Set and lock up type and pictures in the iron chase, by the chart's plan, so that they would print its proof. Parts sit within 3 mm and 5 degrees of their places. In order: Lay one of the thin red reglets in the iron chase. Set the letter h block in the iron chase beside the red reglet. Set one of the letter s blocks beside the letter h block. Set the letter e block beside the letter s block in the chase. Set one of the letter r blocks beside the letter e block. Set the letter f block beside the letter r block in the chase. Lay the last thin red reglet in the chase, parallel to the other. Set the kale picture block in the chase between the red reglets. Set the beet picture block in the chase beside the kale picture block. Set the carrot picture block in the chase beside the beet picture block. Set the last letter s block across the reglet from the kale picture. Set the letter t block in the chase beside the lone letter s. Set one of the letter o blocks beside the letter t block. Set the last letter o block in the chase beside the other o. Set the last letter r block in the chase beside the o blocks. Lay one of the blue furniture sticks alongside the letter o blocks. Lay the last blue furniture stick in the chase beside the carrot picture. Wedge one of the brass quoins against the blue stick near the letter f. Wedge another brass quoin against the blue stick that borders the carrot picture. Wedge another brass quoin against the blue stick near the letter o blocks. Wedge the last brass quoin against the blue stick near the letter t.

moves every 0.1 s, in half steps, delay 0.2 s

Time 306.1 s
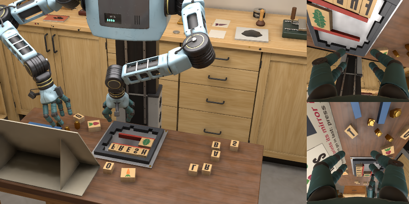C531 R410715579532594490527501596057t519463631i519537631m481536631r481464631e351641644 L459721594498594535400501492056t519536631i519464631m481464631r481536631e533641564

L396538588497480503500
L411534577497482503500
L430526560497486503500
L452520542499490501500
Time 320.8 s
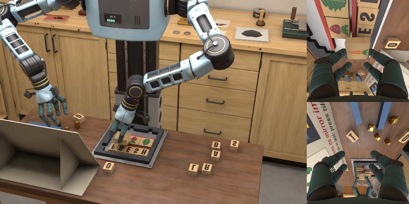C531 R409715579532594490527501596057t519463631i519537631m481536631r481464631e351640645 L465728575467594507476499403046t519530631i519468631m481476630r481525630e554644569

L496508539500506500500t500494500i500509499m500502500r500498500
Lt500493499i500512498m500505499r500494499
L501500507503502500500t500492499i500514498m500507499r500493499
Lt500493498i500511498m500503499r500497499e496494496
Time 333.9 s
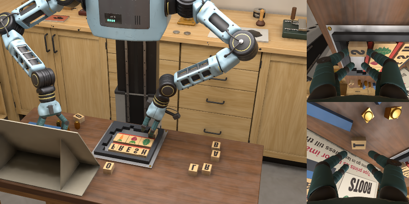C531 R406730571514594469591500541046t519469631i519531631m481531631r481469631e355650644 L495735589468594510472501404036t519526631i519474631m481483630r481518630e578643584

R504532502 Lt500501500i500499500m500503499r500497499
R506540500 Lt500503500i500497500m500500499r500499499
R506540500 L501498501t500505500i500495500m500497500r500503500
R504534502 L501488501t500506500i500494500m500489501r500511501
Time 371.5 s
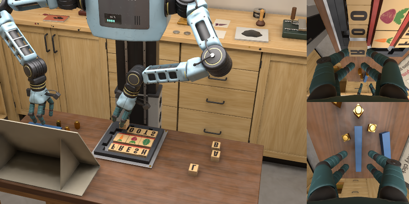C531 R387732605500600500473500404046t519469631i519531631m481531631r481469631e347627648 L466730597467594509473500404035t519525631i519474631m481486628r481515628e554653573

L499518501i500510498r500503501
L503510500499500499500t500495499i500509498m500497501r500503501
L507506499
L508502500
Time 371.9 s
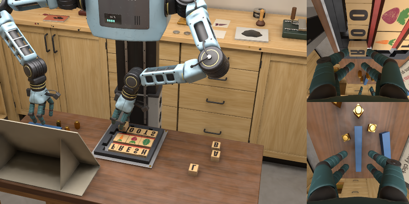C531 R387732605500600500473500404046t519469631i519531631m481531631r481469631e347627648 L465733597470595509473501404036t519525631i519474631m481483629r481517629e551655574

L508502500t500494499i500511498m500501500r500499500
Lt500493498i500512497
L504502502m500502499
L503506500t500493499m500501500
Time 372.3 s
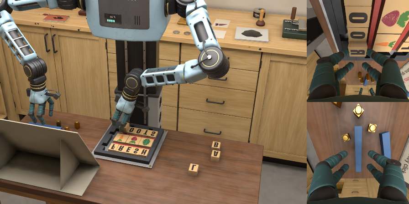C531 R387732605500600500473500404046t519469631i519531631m481531631r481469631e347627648 L466734597470595509473500404036t519525631i519474631m481483629r481517629e552655574

L501510501t500494499i500511498
L501512501
L503510503i500510498m500498500r500501500
Lt500495499i500508498m500497501r500503501
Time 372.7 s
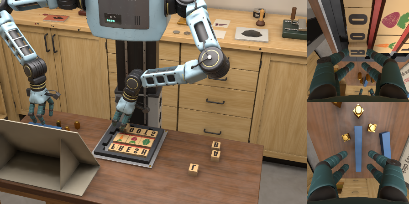C531 R387732605500600500473500404046t519469631i519531631m481531631r481469631e347627648 L466735597470595509473501404036t519525631i519474631m481484629r481517629e552655574

Li500507498m500496501
Lt500496499
Lt500495499i500508498m500499500r500501500
Lt500494499i500510498m500502500r500499500
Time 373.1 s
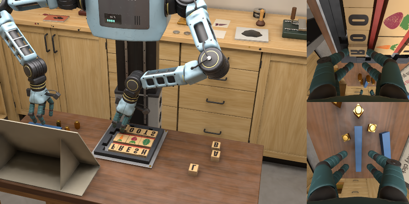C531 R387732605500600500473500404046t519469631i519531631m481531631r481469631e347627648 L466736597470595509473501404036t519525631i519473631m481481630r481519630e552656574

Lt500493499i500512497m500503499r500497499
R504502502t500505500i500495500m500495500r500505500 Lt500497500i500506499m500501500r500499500
R504506502 Lt500501500i500499500m500499500r500501500
R504516499t500505500i500494500m500495500r500505500 Lt500502500i500498500m500496501r500504501
R504526499t500505500i500494500m500494500r500505500 Lt500504500i500496500m500494501r500506501
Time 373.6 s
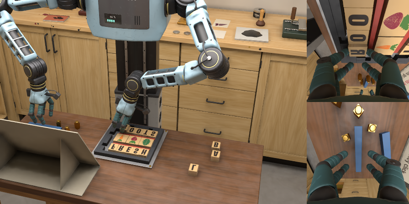C531 R387733605500600500473500404038t519473631i519528631m481527631r481473631e347627647 L466736597470595509473501404038t519527632i519473631m481482630r481519630e552656574

R504534499t500505500i500495500r500505500 L501494501t500506500i500494500m500490501r500510501
R503538500t500503499i500495499m500495499r500504499 L501482501t500504500i500496500m500491501r500509501
R503534500t500507498i500490497m500490497r500510497 L507468496t500501499i500499499m500493500r500507500
R501526501t500501500i500499500m500499500r500501500 L517456489i500501500m500496500r500504500e520470489
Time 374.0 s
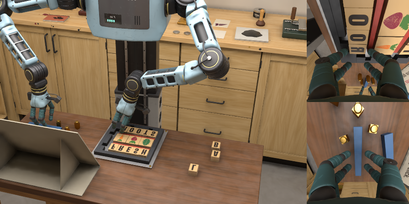C531 R388738604500600500473500404028t519478631i519522631m481522631r481477631e348630643 L466735597470595509473500404047t519532632i519468631m481473631r481527631e552655574

R504516502 L535452476e540456490
R503508503500500500500e501508499 L555452460e560446496
L577454445m500499500r500501500e580436507
L594452431
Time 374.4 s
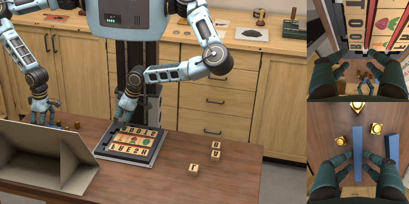C531 R387741604500600500473500404025t519479631i519520631m481520631r481479631e349631641 L471727593470595509473500404046t519531631i519469631m481470631r481530631e558649573

Rm500501500 L605454422
L611456416
L612464415
L612472415
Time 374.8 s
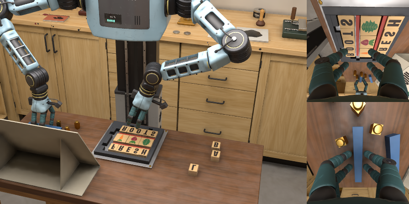C531 R388742604500600500473500404026t519479631i519521631m481521631r481479631e349632641 L490719579470595509473500404046t519531631i519469631m481469631r481531631e574637578

L606482418
L598488426
L579494441
L560496455
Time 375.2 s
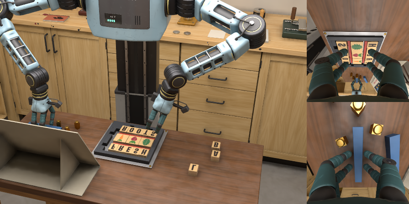C531 R388741604500600500473500404026t519479631i519521631m481521631r481479631e349632641 L505716567470595509473500404046t519531631i519469631m481469631r481531631e586630588

L538498473497500500500
L520498487
hold
hold
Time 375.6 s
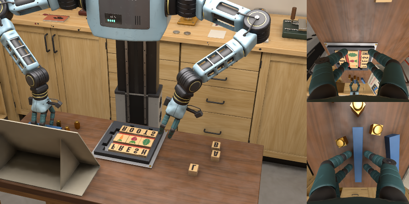C531 R388741604500600500473500404026t519479631i519521631m481521631r481479631e349632641 L513715561469595508473500404046t519531631i519469631m481469631r481531631e589628591

hold
hold
L500500503
hold
L498500504
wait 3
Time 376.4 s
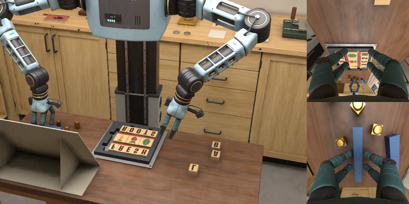C531 R388741604500600500473500404026t519479631i519521631m481521631r481479631e349632641 L513715561469595508473499404046t519531631i519469631m481469631r481531631e589628591

Rt500505500i500495500m500495500r500504500
hold
Rt500505500i500495500m500495500r500504500
Rt500504500i500495500m500495500r500504500
Rt500500499i500499500r500504500
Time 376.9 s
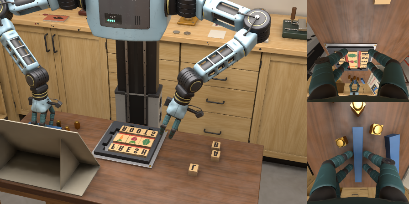C531 R388741604500600500473500404018t519483631i519517631m481517631r481482631e349632641 L513715561470595508473499404046t519531631i519469631m481469631r481531631e589628591

Rt500503499i500494498m500495498r500504499
Rt500507497i500489495m500490495r500509496
Rt500511496i500484493m500485493r500514494
Rm500486494
Ri500486495m500487495
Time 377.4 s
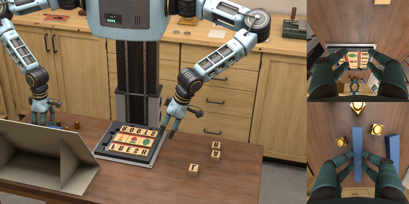C531 R388742604500600500473500404015t519484631i519515631m481515630r481484631e349632641 L513715561470595508473499404046t519531631i519469631m481469631r481531631e589628591

R501500501
hold
R500496503
R500472503
R501446501
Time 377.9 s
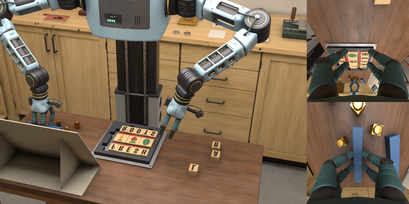C531 R388742604500600500473500404015t519484630i519515631m481515630r481484630e349632641 L513715561470595508473499404046t519531631i519469631m481469631r481531631e589628591

R514428501
R533428500
R559444499
R586464496
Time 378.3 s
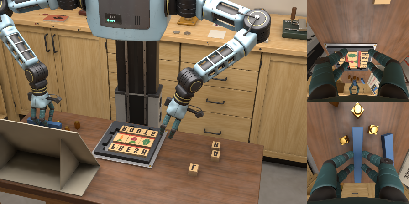C531 R390732604500600500473500404015t519484630i519515631m481515630r481484630e348628646 L513715561470595508473499404046t519531631i519469631m481469631r481531631e589628591

R613476493
R633482494
R645484494e541544377
R649486495
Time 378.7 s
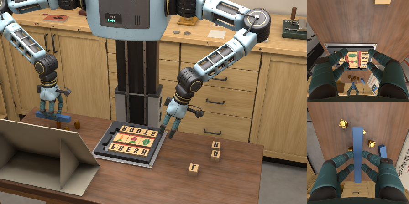C531 R403727603500600500473500404015t519484630i519515631m481515630r481484630e350632636 L513715561470595508473499404046t519531631i519469631m481469631r481531631e589628591

R649490495
R649494495 L500500503
R649500495
R649504495
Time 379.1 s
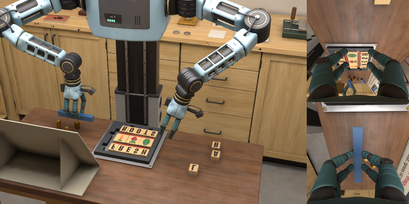C531 R428725602499600500473500404015t519484630i519515631m481515630r481484630e362641614 L513716561470595508473499404046t519531631i519469631m481469631r481531631e589628591

R649508495
R649512495
R649518495
R646520495
